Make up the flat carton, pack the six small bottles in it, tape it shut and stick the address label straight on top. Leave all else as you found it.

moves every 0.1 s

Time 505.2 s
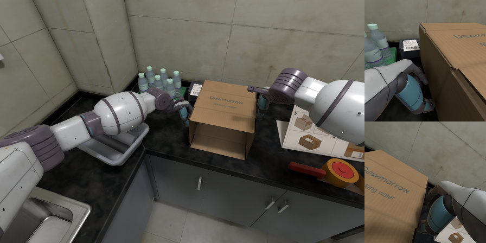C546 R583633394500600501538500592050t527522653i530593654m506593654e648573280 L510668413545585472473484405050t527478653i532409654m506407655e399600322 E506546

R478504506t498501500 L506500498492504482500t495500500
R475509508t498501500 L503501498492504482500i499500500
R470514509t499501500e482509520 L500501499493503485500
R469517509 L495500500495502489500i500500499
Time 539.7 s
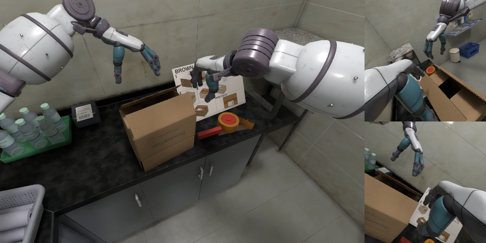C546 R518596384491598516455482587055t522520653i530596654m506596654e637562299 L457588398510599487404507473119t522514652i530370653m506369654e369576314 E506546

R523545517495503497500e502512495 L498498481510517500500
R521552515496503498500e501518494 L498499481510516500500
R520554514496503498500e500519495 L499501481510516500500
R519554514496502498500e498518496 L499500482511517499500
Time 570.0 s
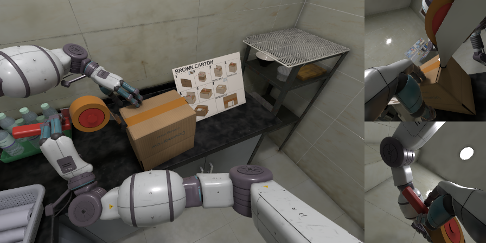C546 R405598342454501589497400500013t532539653i529576654m506571651e547623307 L440621398540591503416535542090t521497653i530387655m506387654e360557311 E506546

R489510494502500497500t490531487e494514485
R489510494502500497500e494520479
R488511493502499496500t489531487e494522477
R488511494502500496500e494521477
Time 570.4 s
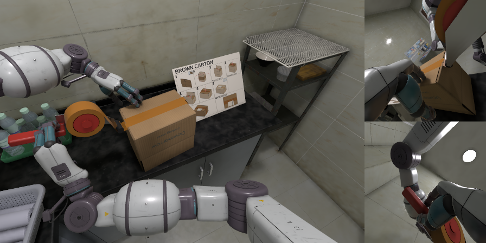C546 R401602339453501588494400498014t531539653i528576654m505571652e544630299 L440621398540591503416535542090t521497653i530387655m506387654e360557312 E506546

R489511495502500496500t488531487e494519478
R493513497503500496500e497518478
R496516498503499496500t487531487e501515480
R498517500503499496500e503509488 Li501511500
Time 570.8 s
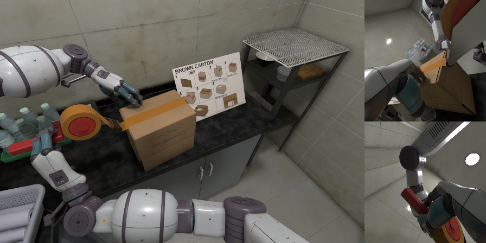C546 R398608337453500588490401495014t529539653i529576654m505572652e542638290 L440621398540591503416535542090t521497653i530387655m506387654e360557312 E506546

R498517500503500495500e504503497
R499518501503500495500t487531487e504501500
R499517500503500495500e504505494
R499517500503500494500e503509487
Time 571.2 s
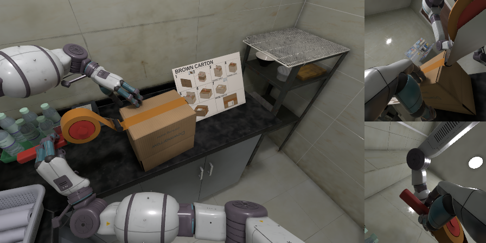C546 R397614337453499588485402491015t526539653i529575654m505574652e543639288 L440621398540591503416535542090t521497653i530387654m506387654e360557311 E506546

R498517500503500494500e502507490
R498516500503500495500
R499513501503500496500t489531487
R499509501
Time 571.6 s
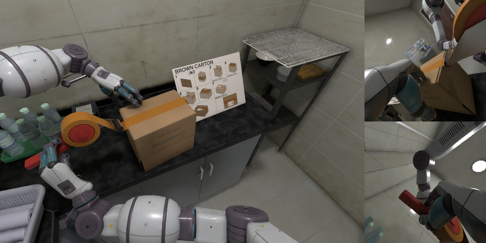C546 R397621337454499589478403488015t524539653i529575654m505575653e544641285 L440621398540591503416535542090t521497653i530387654m506387654e360557312 E506546

R500503501501499498500 Li501511501
hold
hold
hold
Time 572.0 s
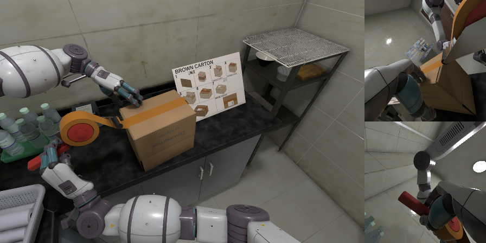C546 R397621337453499588478403487016t521539653i529575654m505576653e544641285 L440621398540591503416535542090t521497653i530387654m506387654e360557312 E506546

hold
R499500501
hold
R499500502 Li500511502
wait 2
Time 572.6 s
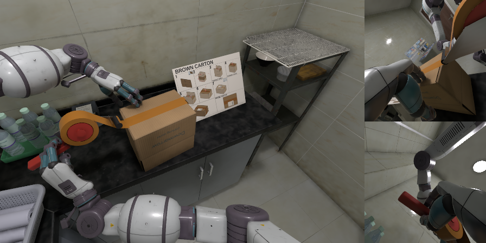C546 R397621337453499588478403487016t521539653i529575654m505576653e544641286 L440621398540591503416535542090t521497653i529387655m506387654e360557312 E506546

Li501511501
hold
Li501511500
hold
hold
Li501510500
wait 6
R500503500499501502500
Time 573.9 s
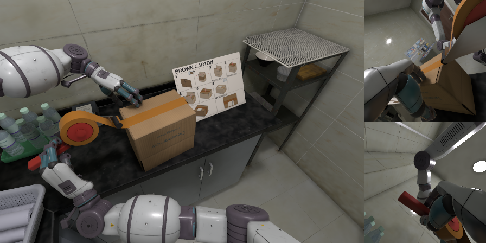C546 R397621337453499588478403487016t521539653i529575654m505576653e544641285 L440621398540591503416535542090t521497653i530387654m506387654e360557312 E506546

R500505500497501505500
R500506499496501506500 Li501510501
R500505501497502505500
R500504500498501503500
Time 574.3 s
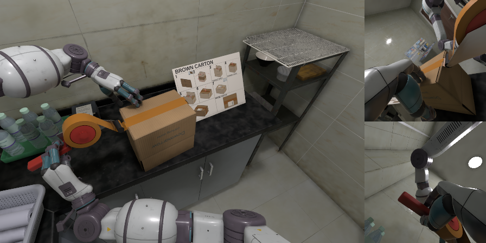C546 R397623337454500589486401492016t520539653i529575654m505576653e541643282 L440621398540591503416535542090t521497653i530387654m506387654e360557312 E506546

hold
hold
hold
R502501502
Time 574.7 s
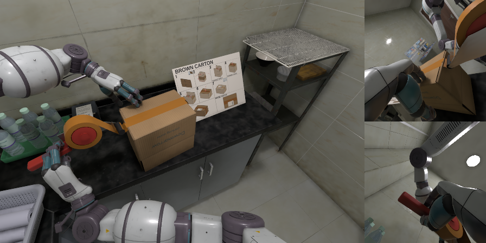C546 R397623336455500589487401493016t520539653i529575654m505576653e540643282 L440621398540591503416535542090t521497653i530387654m506387654e360557312 E506546

R503502504
R505502505 Li502511501
R504502504
hold
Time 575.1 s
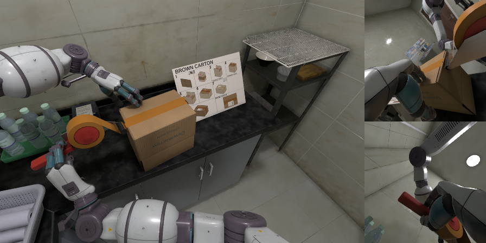C546 R398624338455500589487401493016t520539653i529575654m505576653e542643282 L440621398540591503416535542090t521497653i530387654m506387654e360557311 E506546

hold
R500500501
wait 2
R501501501 Li501511501
R501504502
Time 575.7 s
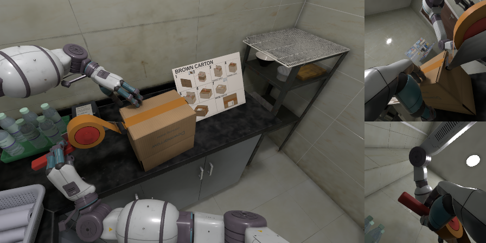C546 R399624338455500589487401493016t520539653i529575654m505576653e542643282 L440621398540591504416535542090t521497653i530387655m506387654e360557312 E506546

R502505502
R502503502
R502500502 Li500511501
R502499502
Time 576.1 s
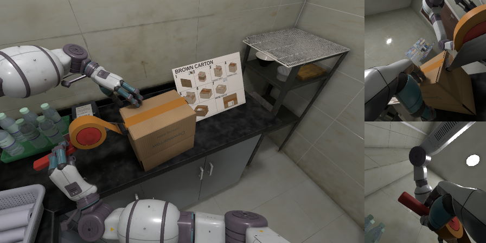C546 R399625338454500589487401493016t520539653i529575654m505576653e543643282 L440621398540591503416535542090t521497653i530387655m506387654e360557311 E506546

R502500503
hold
R502500503
Rt495531487
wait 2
R502502502
R502504502
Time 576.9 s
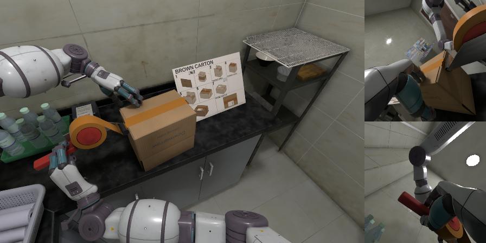C546 R400625338454500589487401493016t520540653i529575654m505576653e543643282 L441621398540591504416535542090t521497653i529387655m506387654e360557312 E506546

R502507503 Li502512501
R502507503
R502507503
R503507503
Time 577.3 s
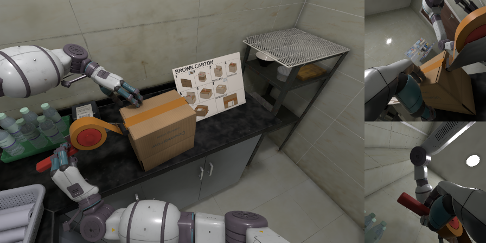C546 R400628338454500589487401493016t520540653i529575654m505577654e543643282 L441621398540591504416535542090t521497653i530387655m506387654e360557312 E506546

R503508503500501501500
R502508503498501503500
R502506503497500504500t497531488
R502503503497500505500
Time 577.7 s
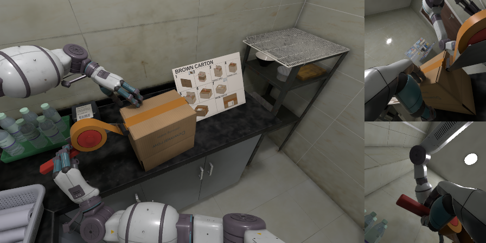C546 R400631338455500589490401495016t518539652i529574654m505578654e542644280 L441621398540591504416535542090t521497653i530386655m506387654e360557312 E506546

R503501503497500505500
R502500503496500506500t500531488i500478491m501490497
R502500503496500506500
R502500502496501506500
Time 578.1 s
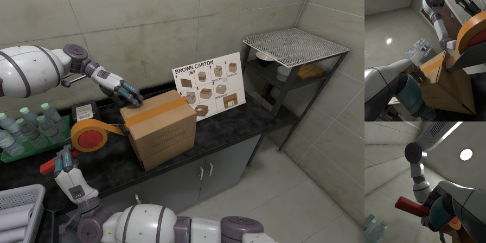C546 R400631338454501589498400500016t517539653i530573654m506578654e539645279 L441621398540591504416535542090t521497653i530386655m506387654e360557312 E506546

R502501502497501504500t502532488i499480492
hold
Li501513501
Rt499533487i499479491m500494498
